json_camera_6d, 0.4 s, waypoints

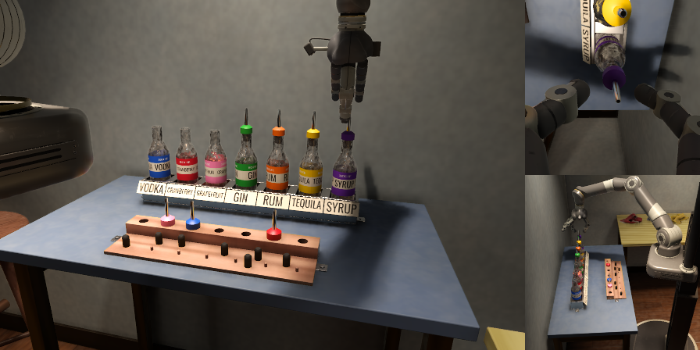R 197 -155 868, 2 92 38, 23 -37 90, 46, tips 0 -36 175, 30 120 161, 0 33 178, -30 118 163. Camera 406, 1 -95 -31
{"arm": {"position": [0.197, -0.155, 0.868], "rotation": [-0.973, -0.074, 0.221, 0.232, -0.373, 0.898], "gripper": 0.046, "thumb": [0.000, -0.036, 0.175], "index": [0.030, 0.120, 0.161], "middle": [0.000, 0.033, 0.178], "ring": [-0.030, 0.118, 0.163]}}

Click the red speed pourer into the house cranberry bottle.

{"arm": {"position": [0.137, -0.156, 0.797], "rotation": [-0.973, -0.081, 0.218, 0.232, -0.364, 0.902], "gripper": 0.047, "thumb": [0.000, -0.036, 0.175], "index": [0.030, 0.124, 0.158], "middle": [0.000, 0.033, 0.177], "ring": [-0.030, 0.126, 0.156]}}
